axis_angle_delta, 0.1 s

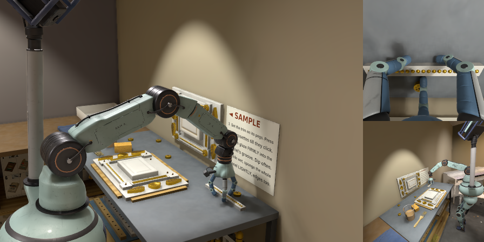R 637 36 16, -1 0 -100, 48 88 0, 58, tips 0 -37 147, 32 18 147, -32 18 147. Base. Camera -225 -1157 755, 46 84 -27, 88 -48 1

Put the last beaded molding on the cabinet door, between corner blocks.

position: 0.0 0.0 0.0; gripper: 4.9; thumb: 0.0 0.6 0.0; index: -0.6 -0.3 0.0; middle: 0.6 -0.3 0.0
